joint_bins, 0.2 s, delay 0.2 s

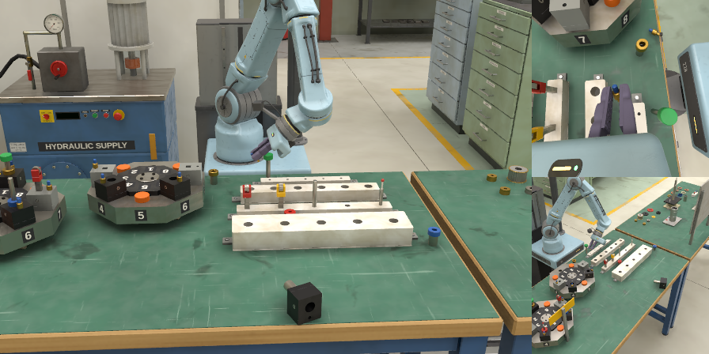R joints -43 25 -17 128 -62 74 -61, 394 42 107, -2 -77 -64, -99 -8 12, 11. Torso joints 481. Base. Camera 1800 0 655, -92 4 -40, 5 100 0

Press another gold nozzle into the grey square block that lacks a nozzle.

130 148 105 123 92 143 136 0 128 128 128 128
